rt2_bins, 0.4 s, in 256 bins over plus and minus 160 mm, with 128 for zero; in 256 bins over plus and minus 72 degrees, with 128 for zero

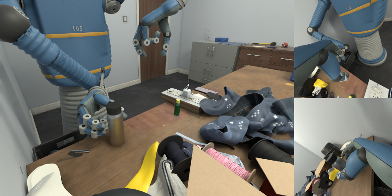R 690 -116 95, 96 21 -18, 21 -98 -1, 79, tips 26 22 198, 42 127 200, 11 127 200, -18 64 106. L 582 194 301, 2 0 -100, 56 83 1, 71, tips 27 -26 198, 42 -123 200, 11 -123 199, -18 -65 106. Camera 1138 -318 429, -68 58 -45, 65 76 -1

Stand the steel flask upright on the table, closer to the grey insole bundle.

0 95 126 138 129 128 129 124 128 128 128 128 128 128 128 128 128 128 128 128 128 128 128 128 128 128 137 128 128 128 128 128 128 128 128 128 128 128 128
